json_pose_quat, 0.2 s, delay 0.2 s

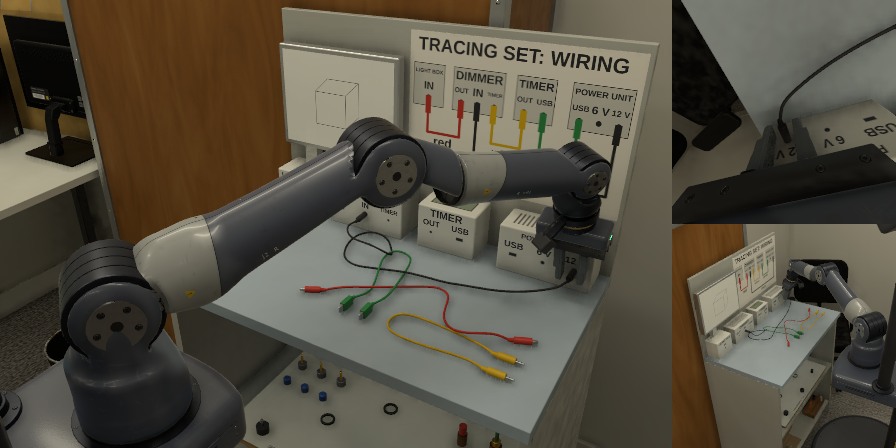R 680 -383 47, 26 0 -96, 0 100 0, 25. Base. Camera -305 -578 663, 72 50 -48, 55 -83 -3
{"arm": {"position": [0.680, -0.383, 0.047], "rotation": [0.133, -0.001, 0.991, -0.001], "gripper": 0.025}, "base": [0.000, 0.000, 0.000]}

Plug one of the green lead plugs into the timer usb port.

{"arm": {"position": [0.673, -0.381, 0.066], "rotation": [0.132, 0.016, 0.991, -0.003], "gripper": 0.026}}
